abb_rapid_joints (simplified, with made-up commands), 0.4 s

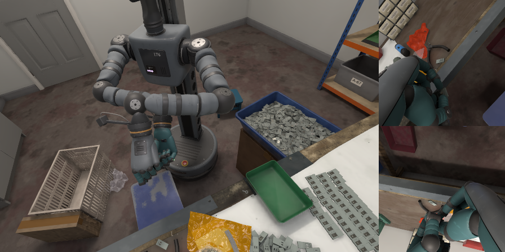R joints 81 -10 -90 83 -153 79 91, 520 179 119, 98 20 3, 0 14 -99, 0, tips 15 40 124, 16 54 126, 6 44 66, -10 40 58, -21 40 53. L joints 81 37 -69 98 47 -100 75, 535 165 112, 1 0 -100, -90 -43 -1, 4, tips 17 -33 107, 18 -59 108, 6 -45 64, -10 -42 57, -22 -41 52. Torso joints 543. Camera 721 444 626, -59 -33 -74, -36 93 -12
T_ROB_R: MoveAbsJ [80.8,-10.2,-89.9,83.4,-153.4,79.2,91.2], v10, fine, tool0;
T_ROB_R: g_MoveTo 0.0;
T_ROB_R: Set_thumb [15.2,40.0,124.1];
T_ROB_R: Set_index [16.2,53.8,125.7];
T_ROB_R: Set_middle [6.2,43.8,66.1];
T_ROB_R: Set_ring [-9.6,40.2,58.3];
T_ROB_R: Set_little [-21.4,40.0,53.2];
T_ROB_L: MoveAbsJ [81.4,36.8,-68.7,97.8,47.2,-99.7,75.3], v10, fine, tool0;
T_ROB_L: g_MoveTo 4.2;
T_ROB_L: Set_thumb [17.5,-32.5,107.0];
T_ROB_L: Set_index [18.4,-58.8,107.7];
T_ROB_L: Set_middle [6.4,-44.6,64.4];
T_ROB_L: Set_ring [-10.2,-42.3,57.4];
T_ROB_L: Set_little [-21.6,-41.1,52.1];
Set_torso [542.7];

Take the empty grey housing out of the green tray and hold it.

T_ROB_R: g_MoveTo 0.3;
T_ROB_R: Set_thumb [16.3,51.8,120.1];
T_ROB_R: Set_index [18.5,41.4,121.3];
T_ROB_R: Set_middle [6.2,44.8,63.0];
T_ROB_R: Set_ring [-9.7,41.1,56.9];
T_ROB_R: Set_little [-21.5,41.4,51.5];
T_ROB_L: g_MoveTo 11.3;
T_ROB_L: Set_thumb [17.5,-28.5,106.9];
T_ROB_L: Set_index [17.5,-64.7,107.5];
T_ROB_L: Set_middle [6.4,-44.1,67.9];
T_ROB_L: Set_ring [-10.2,-40.8,59.9];
T_ROB_L: Set_little [-21.6,-40.1,54.6];
